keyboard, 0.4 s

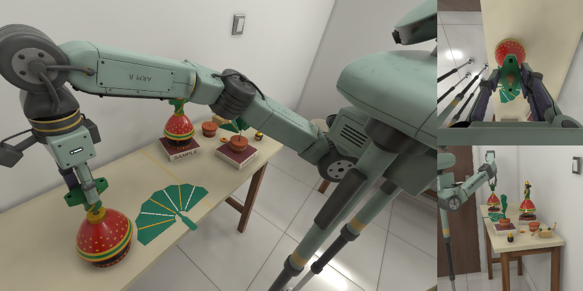R -227 342 277, 0 100 1, -76 0 65, 40. Base. Camera 1377, 6 60 80, 99 -11 0

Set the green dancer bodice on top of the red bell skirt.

> f4 x7
